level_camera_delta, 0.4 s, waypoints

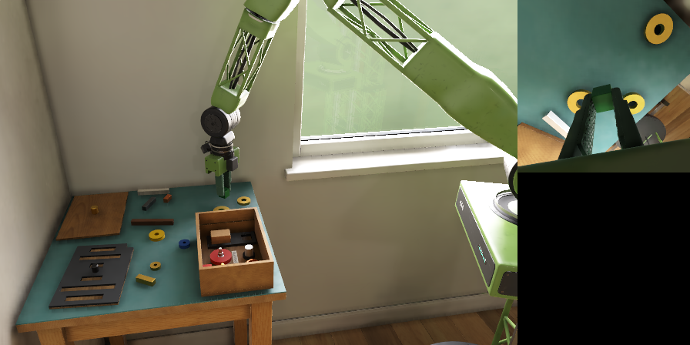R -108 644 1131, 0 100 0, 52 0 85, 24. Base. Camera 681, 0 45 89, 100 0 0

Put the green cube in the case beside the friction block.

R550423366500450500491 B500500500
